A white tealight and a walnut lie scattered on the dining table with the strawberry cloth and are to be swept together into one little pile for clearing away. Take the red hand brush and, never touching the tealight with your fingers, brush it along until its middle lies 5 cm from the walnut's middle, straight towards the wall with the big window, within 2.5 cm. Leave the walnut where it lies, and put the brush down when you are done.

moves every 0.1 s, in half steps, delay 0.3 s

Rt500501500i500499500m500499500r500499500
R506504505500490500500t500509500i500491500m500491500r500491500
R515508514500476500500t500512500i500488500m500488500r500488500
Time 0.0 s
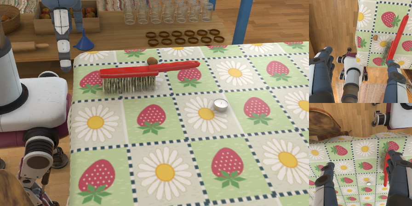C539 R461583397500600500485500599126t500425645i523574647m500574647r477574647e442469450 L494583495500600500515500401126t500576645i523426647m500426647r477426647e448499555

R527514525500458500500t500511500i500489500m500489500r500489500
R537520532500442500500t500509499i500490499m500490499r500490499
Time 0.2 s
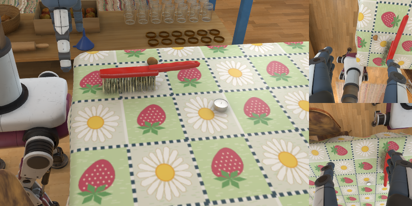C539 R461584397500600500482500598126t500427645i523571647m500571647r477571647e442469450 L494583495500600500515500401126t500576645i523426647m500426647r477426647e448499555

R543522539500432500500t500507499i500489499m500489499r500489499
R546524540500430500500t500506500i500489500m500489500r500489500
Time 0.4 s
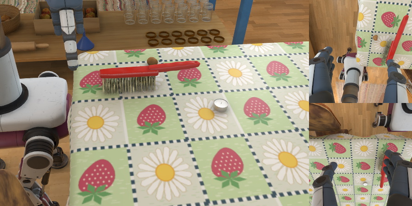C539 R465585401500600500463500593107t500436646i523561647m500561647r477561647e442469450 L494583495500600500515500401126t500576645i523426647m500426647r477426647e448499555

R547524542502428499500t500506500i500488500m500488500r500488500e508502485
R547524542502428499500t500507500i500487500m500487500r500487500e509502481
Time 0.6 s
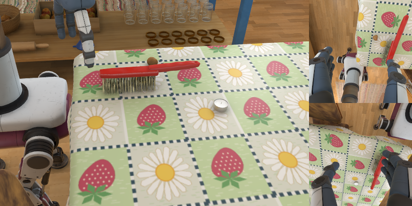C539 R468587404499600500446500584099t500439645i523556647m500556647r477556647e443470450 L494583495500600500515500401126t500576645i523426647m500426647r477426647e448499555

R546524540501428497500t500508500i500488500m500488500r500488500
R544524541499428498500t500509500i500488500m500488500r500488500
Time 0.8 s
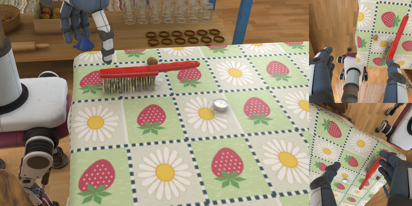C539 R473590408499600500426500567090t500442645i523550647m500550647r477550647e444470449 L494583495500600500515500401126t500576645i523426647m500426647r477426647e448499555

R545524543500428500500t500510500i500495500m500495500r500495500
R547524542500428500500t500510500i500495500m500495500r500495500
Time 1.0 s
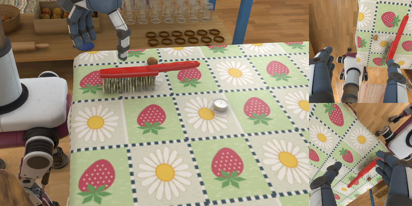C539 R478593412500600500411500546079t500446645i523542647m500542647r477542647e445471448 L494583495500600500515500401126t500576645i523426647m500426647r477426647e448499555

R546524540502428499500t500511500
R546524540502428499500t500510499
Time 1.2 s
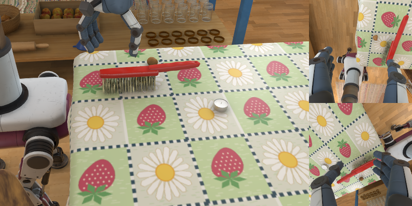C539 R483595417500600500402500521069t500450645i523537647m500537647r477537647e447473448 L494583495500600500515500401126t500576645i523426647m500426647r477426647e448499555

R546524540501428497500t500500499e522526510
R547526542499428498500t500505499i500495499m500495499r500495499e522532523
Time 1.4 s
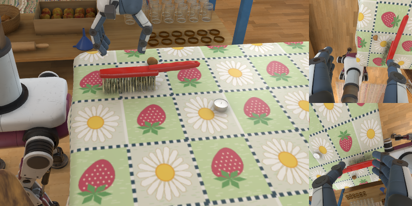C539 R488598421499600500400499494062t500456645i523535647m500535647r477535647e449475447 L494583495500600500515500401126t500576645i523426647m500426647r477426647e448499555

R545526543500428500500t500504500i500499500m500499500r500499500e522532516
R546524540502428499500t500507500i500498500m500498500r500498500e521534514
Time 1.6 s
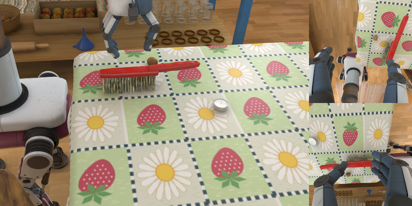C539 R493600425500600500405500468057t500460645i523535647m500535647r477535647e452478448 L494583495500600500515500401126t500576645i523426647m500426647r477426647e448499555

R548524540502428499500t500512499i500496500m500496500r500496500e521534512
R547524542499428498500t500501500i500501500m500501500r500501500e520536517
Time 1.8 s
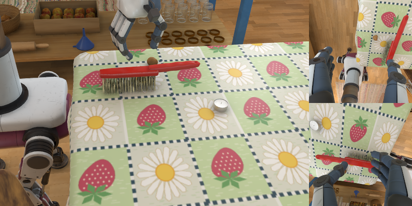C539 R497603430499600499417499444053t500461645i523532646m500532646r477532646e454482450 L494583495500600500515500401126t500576645i523426647m500426647r477426647e448499554

R547524542499428498500t500499500i500502500m500502500e518536517
R544524541502426499500e519540515
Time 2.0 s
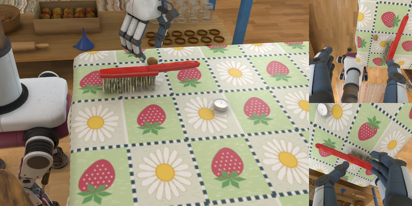C539 R503606434499600500434500425049t500465645i523532646m500532646r477532646e456485452 L494583495500600500515500401126t500576645i523426647m500426647r477426647e448499555

R544526541502428499500e517540516
R543524539502432499500e516538512
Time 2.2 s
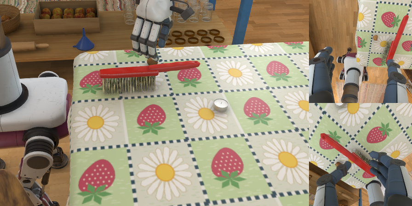C539 R508608438500600499456499410048t500467645i523532646m500532646r477532646e458489454 L494583495500600500515500401126t500576645i523426647m500426647r477426647e448499555

R537518532499442498500e514534510
R526514523499456498500e509526510
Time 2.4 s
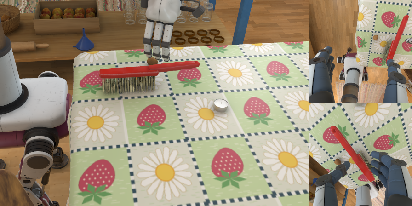C539 R512611442499600500482500402051t500465645i523533646m500533646r477533646e460494456 L494583495500600500515500401126t500576645i523426647m500426647r477426647e448499555

R517510516500474500500
R508504506502490499500
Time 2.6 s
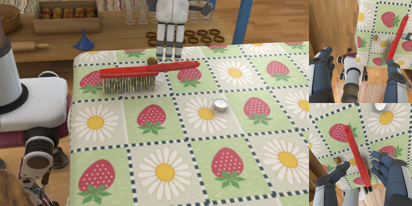C539 R516613446499600500504500400051t500465645i523534646m500534646r477533646e462498457 L494583495500600500515500401126t500576645i523426647m500426647r477426647e448499554

R500502500
hold
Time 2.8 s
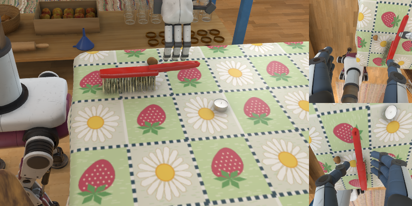C539 R519614448500600500515500401051t500465645i523534646m500534646r477533646e463500458 L494582495500600500515500401126t500576645i523426647m500426647r477426647e448498554

hold
R500516500t500505500i500495500m500495500r500495500
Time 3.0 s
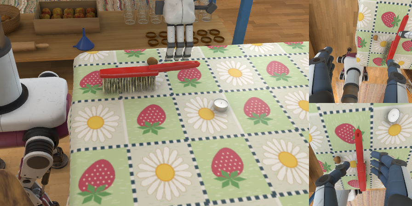C539 R519614448500600500516500401051t500465645i523534646m500534646r477533646e463500457 L494583495500600500515500401126t500576645i523426647m500426647r477426647e448499554

R500534500
R501548502
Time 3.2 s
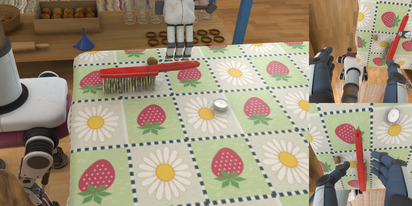C539 R519614448500600500516500401051t500465645i523534646m500534646r477533646e463500457 L494583495500600500515500401126t500576645i523426647m500426647r477426647e448499554

R501552502t500505500i500495500m500495500r500495500
R500546500t500505500i500495500m500495500r500495500
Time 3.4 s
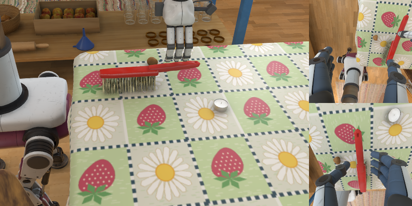C539 R519617448500600500516500401046t500467645i523531646m500531646r477531646e464502457 L494583495500600500515500401126t500576645i523426647m500426647r477426647e448499554

R499536498
R500520500t500505500i500495500m500495500r500496500
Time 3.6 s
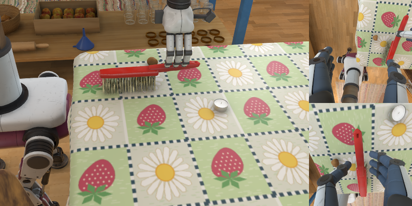C539 R519623448500600500516500401042t500469645i523529646m500529646r477528646e465506457 L494583495500600500515500401126t500576645i523426647m500426647r477426647e448499554

Rt500505500i500495500m500495500r500496500
Rr500496500
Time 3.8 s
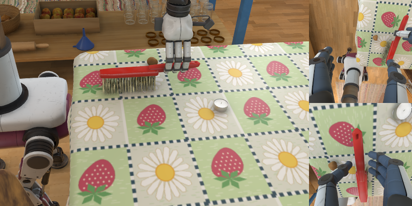C539 R519627448500600500516500401036t500472645i523526646m500526646r477525646e466509457 L494583495500600500515500401126t500576645i523426647m500426647r477426647e448498554

Rt500504500i500495500m500495500r500496500
Rt500504500i500496500m500496500r500496500
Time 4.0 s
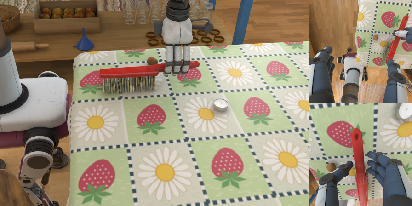C539 R519628448500600500516500401031t500474645i523523646m500523646r477523646e467510457 L494583495500600500515500401126t500576645i523426647m500426647r477426647e448498554

Rt500504500i500496500m500496500r500496500
Rt500504500i500495500m500495500r500496500
